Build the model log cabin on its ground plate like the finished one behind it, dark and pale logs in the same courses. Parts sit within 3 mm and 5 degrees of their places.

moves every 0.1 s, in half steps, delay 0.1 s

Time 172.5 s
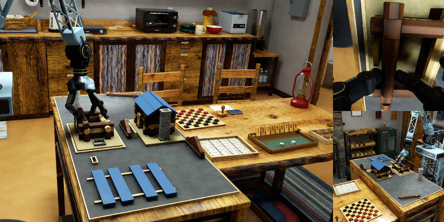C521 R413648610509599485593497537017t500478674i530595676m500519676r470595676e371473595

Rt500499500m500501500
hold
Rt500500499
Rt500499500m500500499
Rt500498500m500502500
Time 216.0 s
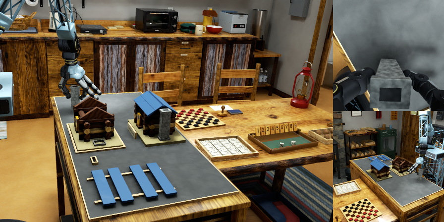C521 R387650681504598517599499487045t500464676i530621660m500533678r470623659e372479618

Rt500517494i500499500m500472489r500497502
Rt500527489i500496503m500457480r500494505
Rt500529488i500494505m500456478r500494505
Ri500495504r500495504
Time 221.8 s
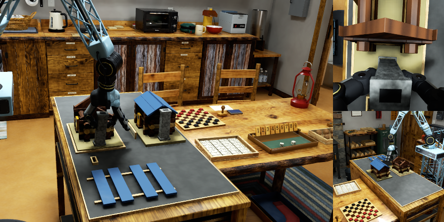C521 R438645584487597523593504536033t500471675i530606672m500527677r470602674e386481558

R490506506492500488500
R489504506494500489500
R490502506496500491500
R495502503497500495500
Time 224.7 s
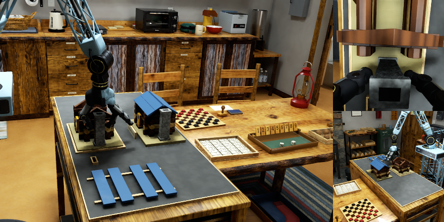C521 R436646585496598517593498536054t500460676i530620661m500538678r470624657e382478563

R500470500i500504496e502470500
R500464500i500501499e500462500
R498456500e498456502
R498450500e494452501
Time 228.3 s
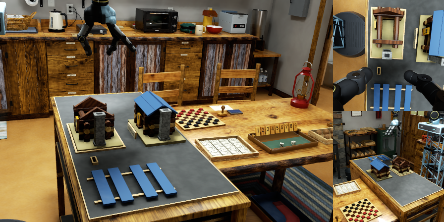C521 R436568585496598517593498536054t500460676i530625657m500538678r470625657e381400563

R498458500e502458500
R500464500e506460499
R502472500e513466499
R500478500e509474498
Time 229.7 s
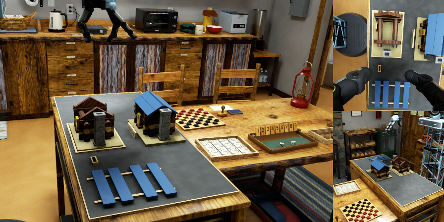C521 R436556585496598517593498536062t500457677i530625657m500542679r470625657e383388563

Rt500464497m500538496
hold
Rt500487496
Rt500492497
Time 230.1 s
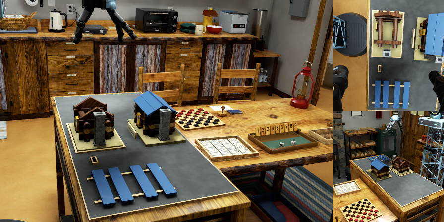C521 R436556585496598517593498536149t500414678i530625657m500587679r470625657e383388563

Rt500496498
R500498498t500503499m500497500
R505496495t500506500m500493500
R513504488t500509500m500490500
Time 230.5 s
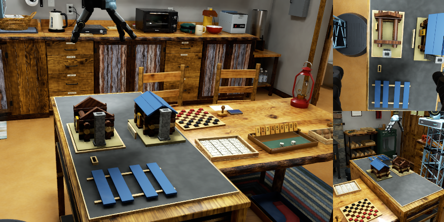C521 R436556585496598517593498536152t500408676i530625657m500590678r470625657e383388563

R522522482498500500500t500510500m500490500
R530540476t500510499m500490499
R537554473498498500500t500508499m500490499
R535560471t500507500m500489500
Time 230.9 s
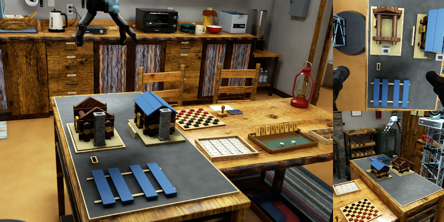C521 R440560582496599516593498536132t500420676i530625657m500576678r470625657e387391561

R535562469497500497500t500506500m500489500
R535562471t500507500m500489500
R535562473497500497500t500507499m500489500
R535562471496500499500t500508499m500489500
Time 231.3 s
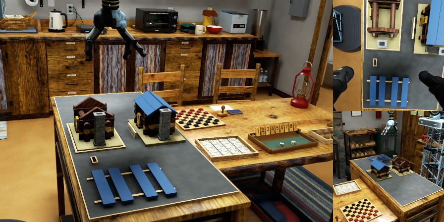C521 R447573576496599515593498537111t500428676i530625657m500563678r470625657e400401558

R535560471496500499500t500508499m500488500
R537560471497500497500t500509500m500488497
R535562471497500497500t500509500m500488492
R533562470497500497500t500510500m500489487
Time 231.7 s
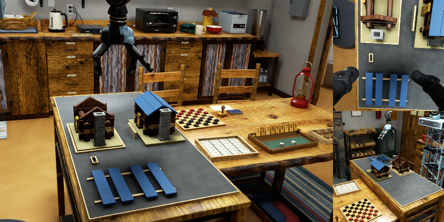C521 R455585570496599513593499537089t500437675i530625657m500549677r470625657e411412555

R535562471495500497500t500510500m500490485
R537560471t500509500m500491490
R535560473496500499500t500510495m500496495
R535562471496500499500t500511490m500497499
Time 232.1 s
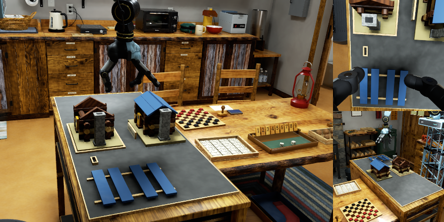C521 R462598564497599511593499537063t500447676i530625657m500534661r470625657e420423553

R535562471t500511486
R535562471495500497500t500511486
R533562470t500509493m500497499
R535562473497498497500t500506502i500496503m500487495r500495504
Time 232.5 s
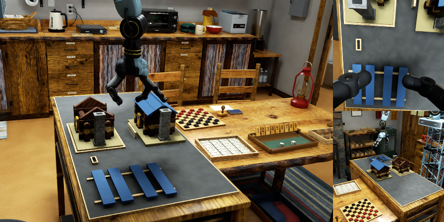C521 R470611558497600508593499537046t500462663i530625657m500532660r470625657e427435552

R535562471497500497500t500496502i500499500m500500499r500499500
R535560471495500497500t500498498i500501499m500503501r500501499
R535560471t500500496
R535562473496500499500t500503498i500500501m500496499r500500501
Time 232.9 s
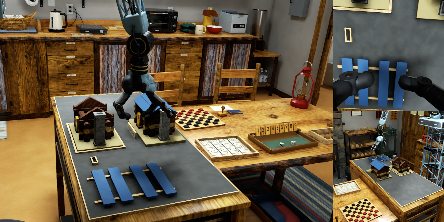C521 R477624552498600506593499537040t500464661i530623658m500528659r470623658e434448551

R533562470496500499500t500508498i500494505m500485494r500494505
R535562471t500500499i500500501m500502501r500500501
R535560471497500497500t500500499m500506503
R535562471497500497500t500498500i500504497r500504497
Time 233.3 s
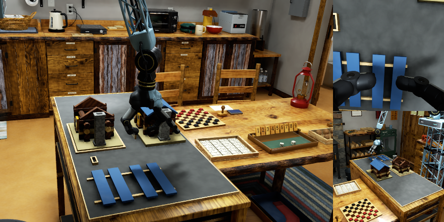C521 R484636547498600504593500537029t500469658i530621660m500521657r470621660e438462549

R535562471497498497500m500504501
R535562471497498497500
R535562473497500497500
R532560474
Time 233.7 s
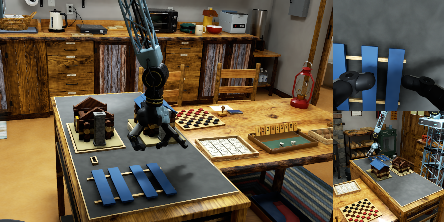C521 R492649540499600502592500538040t500467657i530625657m500530660r470625657e441477548

R527554477
R520544484498500498500
R512530492
R504516499
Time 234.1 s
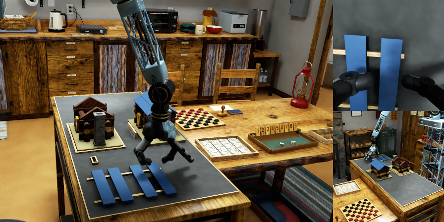C521 R498660536499600501593500538040t500467658i530625657m500531660r470625657e442491546

R502506498498500498500
hold
R498500500
hold
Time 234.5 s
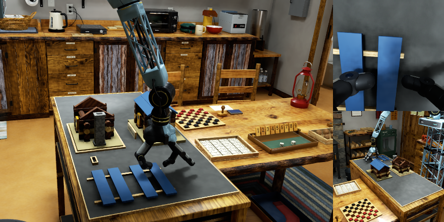C521 R498663535500600500593500538040t500467658i530625657m500531660r470625657e442493546

hold
R500506500
R500514498
R498522498500502502500
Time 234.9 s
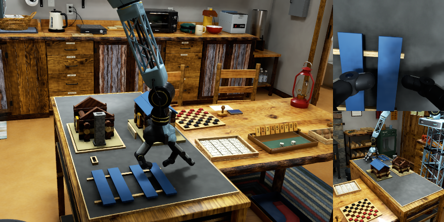C521 R498663535501600500593499538040t500467658i530625657m500531660r470625657e442493546

R498522498
R500518498
R500512500
R500508500
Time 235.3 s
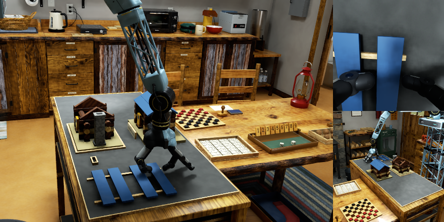C521 R498667535500600500593500537040t500467658i530625657m500531660r470625657e442498547

R500502500
hold
R500498500t500503500m500498500
Rt500507500m500495500
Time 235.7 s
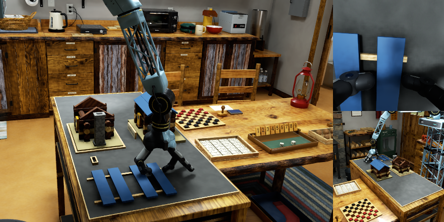C521 R498668535500600500593500537040t500467658i530625657m500531660r470625657e442499547

Rm500495500
Rm500495500
Rt500501499m500494498
Rt500508496i500496503m500483492r500496503
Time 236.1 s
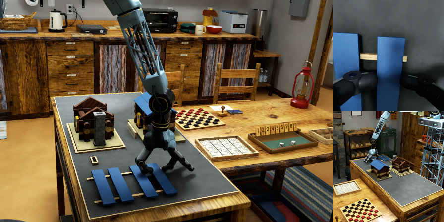C521 R498668535500600500593500537033t500471658i530625657m500528661r470625657e442499547

Rt500515492i500493506m500474485r500493506
Rt500518490i500493506m500472483r500492506
Rt500519490i500492506m500470483r500492506
Ri500492506r500492506
Ri500492506m500470484r500492505
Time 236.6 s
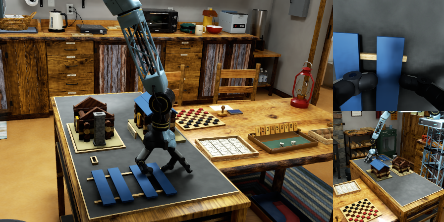C521 R498668535500600500593500537032t500471658i530617663m500526660r470616664e442499547

Ri500492505m500471484r500492505
Ri500492505m500472485r500492505
R500500500t500517491i500493504m500473485r500492505
R500490500i500493504m500473486r500492505
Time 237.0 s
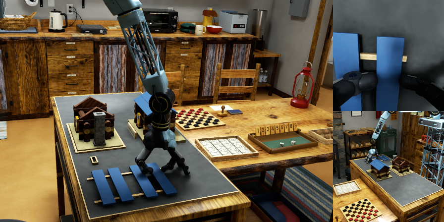C521 R498668535500600500593500537032t500471658i530607670m500526660r470607670e442499547

R498474502i500494503m500474486r500492504
R494448511500500502500t500516491i500495503m500475487
R484430527497500505500i500496502
R471420549496500509500t500516492i500496501m500476488r500497501
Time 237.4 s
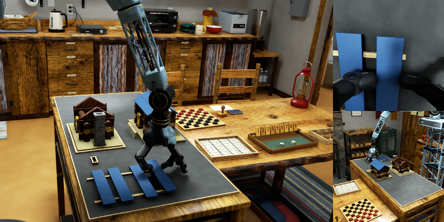C521 R498663536499600500593501537031t500471659i530600674m500526660r470597675e443493547

R456422568495500511500t500515492i500498500
R450430581495500513500i500498501m500477489
R444438588495500513500
R443446592495500515500
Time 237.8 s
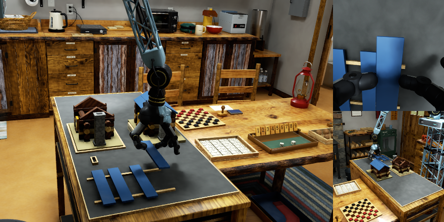C521 R490648548493600497593507537031t500471659i530596675m500526660r470595676e443476559

R441448592495500515500
R443448592494500517500i500499500m500478489
R443446592494500517500t500514492
R443446592494500517500m500479489
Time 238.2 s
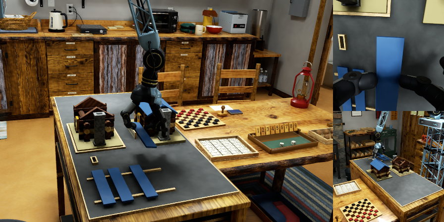C521 R477637566484598493592517536031t500471659i530595676m500526661r470595676e442463577

R441448592492500517500
R441448592492500517500
R443448592494500517500
R443448592494500517500
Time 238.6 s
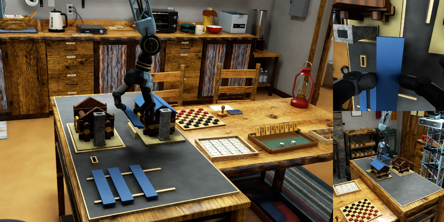C521 R465626584474596488589528535031t500471658i530594676m500526661r470595676e438454595

R444450590494500517500
R441452592494500517500
R443452594495500515500
R443458594495500515500
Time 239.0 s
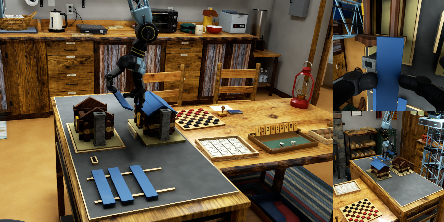C521 R453616602464592485586539534031t500471658i530594676m500526661r470595676e432447609

R440470596495500515500
R439494593495502513500
R444522590495502511500
R457562566495500511500
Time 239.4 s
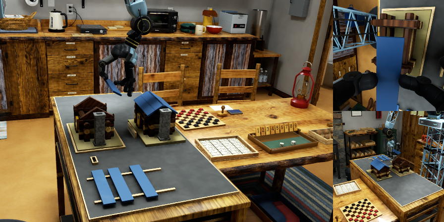C521 R440610621456588481582548532031t500471658i530594676m500526661r470595676e426444621

R475592540498500510500
R491604512499500506500
R500592502
R498566498
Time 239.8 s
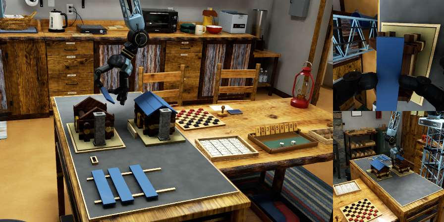C521 R434625631450584479578555530031t500471658i530594676m500526661r470595676e429460630

R500540500
R500520498
hold
hold
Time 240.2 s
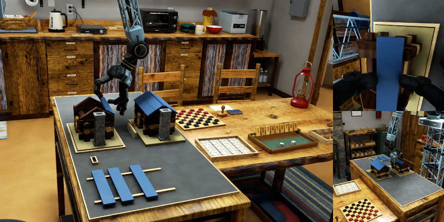C521 R434636631450584479578555530031t500471658i530594676m500526661r470595676e431469630

hold
hold
R500502502500500498500
R500504502499498496500
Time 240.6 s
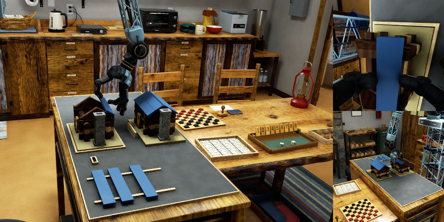C521 R434636631450584479578554531031t500471658i530594676m500526661r470595676e431469630

R498506502499498496500
R498508502499498496500
R500508500
R500508500
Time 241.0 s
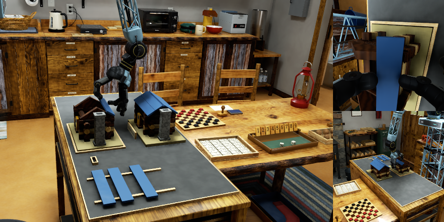C521 R433637631453585478580552531031t500471658i530594676m500526661r470595676e430469632

R500508500
R498508500
R500506500
R500504498t500511494m500484493
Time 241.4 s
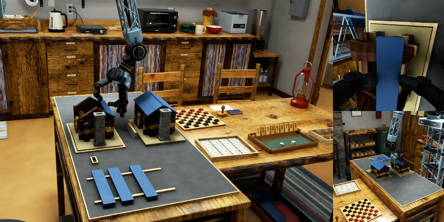C521 R433639631453585478580552531031t500471658i530594676m500526661r470595676e431471632

Rt500504498m500494498
Rt500499500m500501500
R500500500
Rt500498500
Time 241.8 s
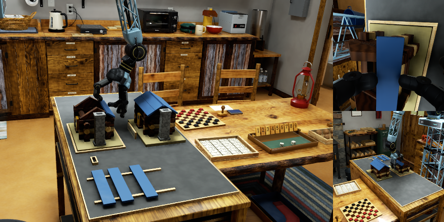C521 R433639631453586478580552531032t500471658i530594676m500526661r470595676e431471632

Rm500502500
Rt500497500i500510495m500503500r500510495
Rt500496500i500517491m500504500r500519489
R500500500t500497500i500517490r500520488
Ri500516489r500519487
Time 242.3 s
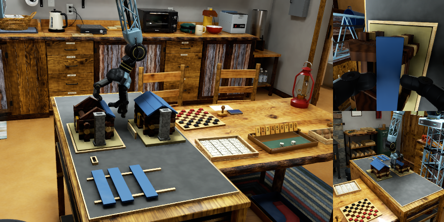C521 R433639631453585478580552531037t500468658i530603672m500529661r470603672e431471632

Ri500514489m500501499r500513491
Rr500508494
Ri500507495r500504497
Rr500501499
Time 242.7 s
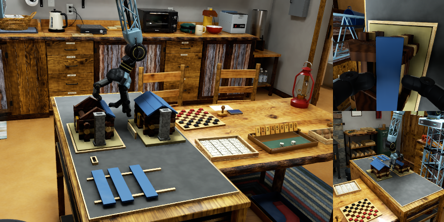C521 R433639631453585478580552531041t500467658i530620660m500531660r470623658e431471632

Ri500502499r500503498
Rr500502498
hold
R500498500
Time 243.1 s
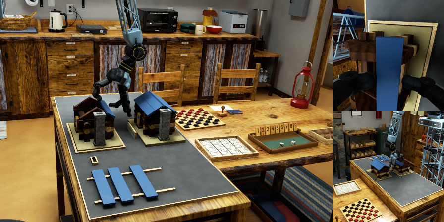C521 R433639631453585478580552531041t500466658i530624657m500531660r470624658e431471632

R502488500
R506474501i500501499
R506450499500500498500
R506428491501500496500t500499500m500501500
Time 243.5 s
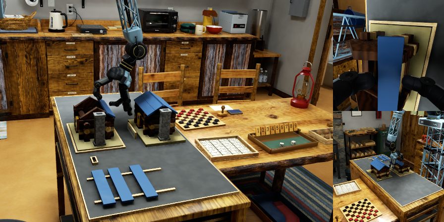C521 R434637631453586478580552531041t500466658i530624658m500531660r470625657e430469632

R515414470504500493500m500502500
R522416447504500491500i500502498
R533440421504500491500t500499500e494432452
R541470407504500491500
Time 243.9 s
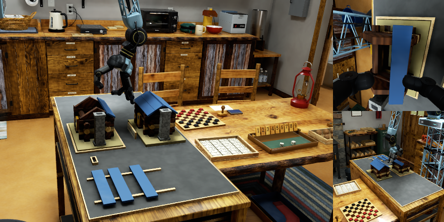C521 R437621626458588480582547532043t500466658i530623658m500533660r470625657e427453627

R542500399505500489500
R544518399504500489500
R542532399507500487500
R542540403507500487500
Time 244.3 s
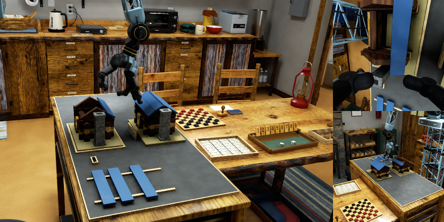C521 R446619606465592483586539534044t500465658i530623659m500533660r470625657e430448614

R539544404505500485500
R541548407505500485500
R539550406505500485500
R539552404507500485500
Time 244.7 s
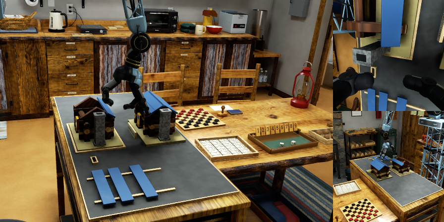C521 R455628587473596487589529535044t500465658i530623659m500533660r470625657e436453599

R541550407507500485500
R541550407508500483500
R540550408506500483500
R539552406505500485500
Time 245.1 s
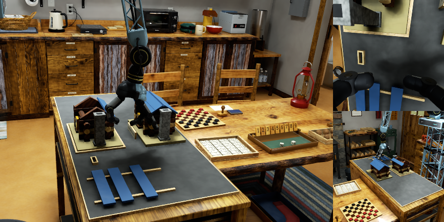C521 R464639568483598492591519536044t500465658i530623659m500533660r470625657e441461580

R538552408505500487500
R538552408505500487500
R541550407505500487500
R538550408505500487500
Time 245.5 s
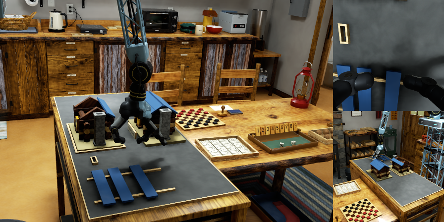C521 R473649549492600496592509537044t500465658i530623659m500533660r470625657e443471560

R536548418505500489500
R529546431504500491500
R520538455
R509526475501500496500
